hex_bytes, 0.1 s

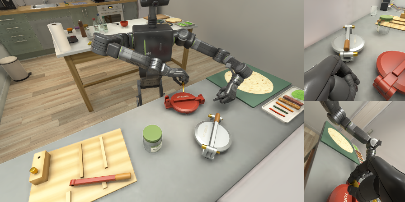R 189 527 737, 43 90 -6, 89 -42 17, 8, tips 15 34 124, 23 52 125, 6 62 125, -10 43 56, -22 42 51. L 381 582 635, -56 82 11, 19 0 98, 0, tips 21 -44 80, 18 -48 125, 6 -44 74, -10 -40 66, -22 -38 60. Base. Camera 1593, -1 68 73, 100 1 0

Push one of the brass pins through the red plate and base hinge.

8778DE8878517F7770FFF8008008008008008008008008008008008008008008007FC8037FE800800800FFF800800800800800800800800800800800800800800800800800800
